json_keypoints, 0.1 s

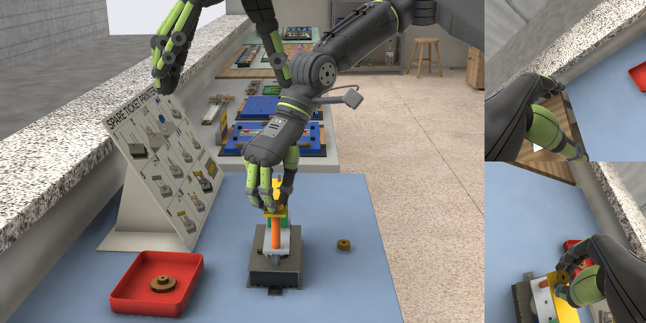R 503 -212 153, 0 0 -100, 71 70 0, 16, tips 15 31 124, 24 61 126, 6 63 125, -10 43 56, -22 42 51. L 551 67 410, 0 0 -100, -100 0 0, 96, tips 15 12 123, 21 -106 124, 4 -106 125, -13 -107 122, -28 -104 102. Base. Camera 503 618 513, 6 -94 -33, -100 -5 -3
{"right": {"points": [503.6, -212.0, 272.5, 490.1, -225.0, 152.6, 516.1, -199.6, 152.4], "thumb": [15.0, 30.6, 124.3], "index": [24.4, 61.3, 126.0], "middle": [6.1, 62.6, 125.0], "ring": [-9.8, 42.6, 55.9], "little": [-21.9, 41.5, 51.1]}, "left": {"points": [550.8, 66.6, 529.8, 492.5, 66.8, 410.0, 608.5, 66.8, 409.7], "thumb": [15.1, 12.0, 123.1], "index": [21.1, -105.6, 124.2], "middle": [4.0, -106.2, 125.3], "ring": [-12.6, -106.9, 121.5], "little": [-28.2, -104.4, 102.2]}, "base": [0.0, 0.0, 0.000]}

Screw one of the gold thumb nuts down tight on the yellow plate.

{"right": {"points": [504.9, -213.0, 272.3, 495.0, -218.7, 152.4, 513.5, -207.5, 152.2], "thumb": [17.0, 50.5, 117.3], "index": [21.4, 48.3, 121.0], "middle": [6.0, 55.0, 122.1], "ring": [-9.9, 42.5, 55.8], "little": [-21.5, 41.5, 51.1]}, "left": {"points": [551.0, 66.5, 529.8, 492.7, 66.6, 410.0, 608.7, 66.6, 409.7]}, "base": [-0.1, -0.1, 0.000]}
